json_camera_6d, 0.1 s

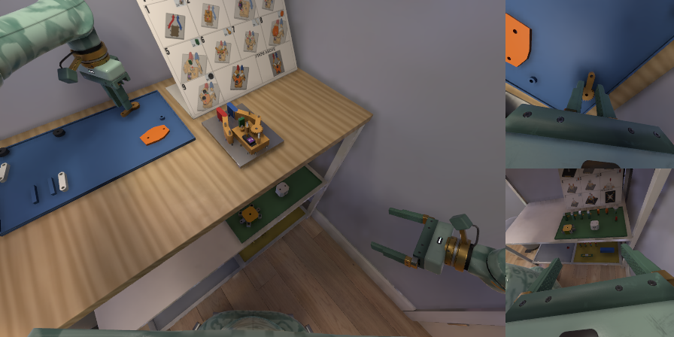R 349 158 545, -64 -16 75, 65 -63 42, 110. L -366 -184 585, 0 57 82, -91 -34 24, 23. Base. Camera 1235, 0 -57 -82
{"right": {"position": [0.349, 0.158, 0.545], "rotation": [-0.407, -0.755, -0.514, 0.650, -0.635, 0.418], "gripper": 0.110}, "left": {"position": [-0.366, -0.184, 0.585], "rotation": [-0.416, 0.749, -0.516, -0.909, -0.341, 0.238], "gripper": 0.023}, "base": [0.000, 0.000, 0.000]}

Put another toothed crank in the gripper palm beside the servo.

{"right": {"position": [0.349, 0.158, 0.545], "rotation": [-0.407, -0.755, -0.514, 0.650, -0.635, 0.418], "gripper": 0.110}, "left": {"position": [-0.367, -0.183, 0.588], "rotation": [-0.417, 0.749, -0.515, -0.909, -0.342, 0.238], "gripper": 0.023}, "base": [0.000, 0.000, 0.000]}
